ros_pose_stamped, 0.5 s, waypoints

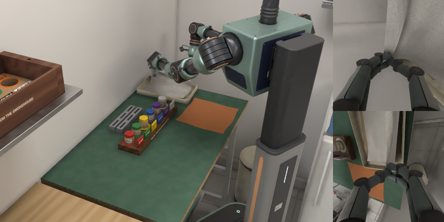R 622 -102 109, -20 31 -93, 50 -78 -37, 0, tips 0 -4 142, 12 6 145, -12 4 145. L 781 17 93, 65 -45 -61, -41 47 -78, 0, tips 0 6 143, 12 -2 145, -12 -5 145. Base. Camera -898 1148 1106, 68 -49 -54, -58 -82 2
right_pose: {position: {x: 0.6218, y: -0.1018, z: 0.1090}, orientation: {x: -0.942, y: -0.275, z: 0.055, w: 0.182}}
right_gripper: {position: 0.0000}
right_thumb: {thumb_x: 0.0000, thumb_y: -0.0038, thumb_z: 0.1425}
right_index: {index_x: 0.0115, index_y: 0.0058, index_z: 0.1453}
right_middle: {middle_x: -0.0115, middle_y: 0.0038, middle_z: 0.1446}
left_pose: {position: {x: 0.7809, y: 0.0166, z: 0.0929}, orientation: {x: -0.354, y: 0.824, z: -0.375, w: 0.235}}
left_gripper: {position: 0.0000}
left_thumb: {thumb_x: 0.0000, thumb_y: 0.0058, thumb_z: 0.1428}
left_index: {index_x: 0.0115, index_y: -0.0017, index_z: 0.1447}
left_middle: {middle_x: -0.0115, middle_y: -0.0051, middle_z: 0.1453}
base: {forward: 0.0000, left: 0.0000, turn_left: 0.000}

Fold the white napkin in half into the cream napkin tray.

right_pose: {position: {x: 0.6278, y: -0.1108, z: 0.0998}, orientation: {x: -0.943, y: -0.276, z: 0.054, w: 0.176}}
right_thumb: {thumb_x: 0.0000, thumb_y: 0.0119, thumb_z: 0.1334}
right_index: {index_x: 0.0115, index_y: -0.0090, index_z: 0.1381}
right_middle: {middle_x: -0.0115, middle_y: -0.0086, middle_z: 0.1385}
left_pose: {position: {x: 0.7837, y: 0.0103, z: 0.0902}, orientation: {x: -0.368, y: 0.810, z: -0.379, w: 0.255}}
left_thumb: {thumb_x: 0.0000, thumb_y: -0.0075, thumb_z: 0.1351}
left_index: {index_x: 0.0115, index_y: 0.0095, index_z: 0.1383}
left_middle: {middle_x: -0.0115, middle_y: 0.0088, middle_z: 0.1382}
base: {forward: -0.0002, left: 0.0002, turn_left: 0.000}
